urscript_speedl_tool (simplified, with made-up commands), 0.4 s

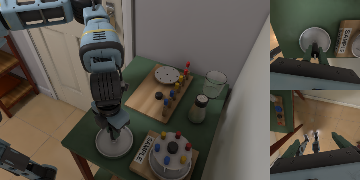R -198 708 75, 0 100 0, -10 0 -99, 110. L -77 561 348, -1 100 -1, 74 0 -67, 21. Base. Camera 1474, -1 73 69, 100 1 0

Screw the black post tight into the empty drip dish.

right: speedl(in_tool([0.000, 0.000, 0.000, 0.00, 0.00, 0.00]), a=5)
right: rq_move(0)
left: speedl(in_tool([0.001, -0.001, 0.033, 0.00, 0.01, 0.00]), a=5)
left: rq_move(255)
set_base([0.000, 0.000, 0.000])
